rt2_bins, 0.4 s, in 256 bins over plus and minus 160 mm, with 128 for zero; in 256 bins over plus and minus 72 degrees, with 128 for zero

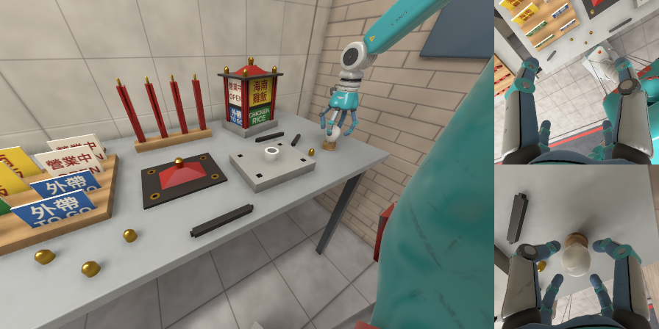R 308 -667 75, 0 0 -100, -100 0 0, 65, tips 0 -39 123, 39 0 123, 0 39 123, -39 0 123. L 400 127 539, 1 0 -100, 0 -100 0, 126, tips 0 73 123, 73 0 123, 0 -73 123, -73 0 123. Base. Head -45 35. Camera 139 -62 306, 58 -58 -57, -71 -71 0

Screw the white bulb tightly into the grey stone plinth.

0 128 128 121 128 128 128 161 128 135 127 119 128 126 128 119 126 137 128 126 128 128 128 128 128 128 0 128 128 128 128 128 128 128 128 128 128 128 128 128 128 128 128 128
